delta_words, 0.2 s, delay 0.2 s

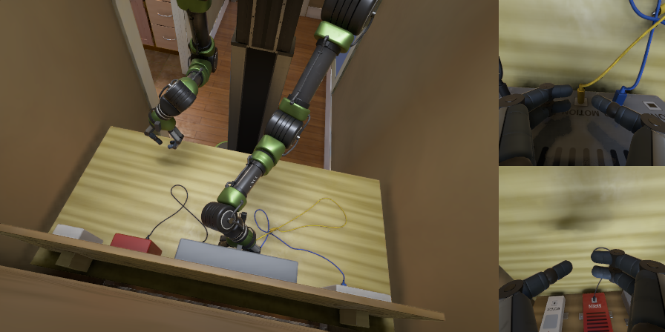R -234 808 534, -4 97 -24, 99 0 -17, 24, tips 0 -21 130, 12 20 130, -12 20 131. L 49 876 170, -3 99 -13, 98 0 -20, 25, tips 0 21 129, 12 -20 131, -12 -21 131. Base. Camera 955, 9 87 49, 100 -10 0

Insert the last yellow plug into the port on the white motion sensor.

R away 1 tipaway 0t500500500i500501500m500500500 L right 56 up 13 away 62 cw 21 close 1t500500500i500500500m500501499 B500500500
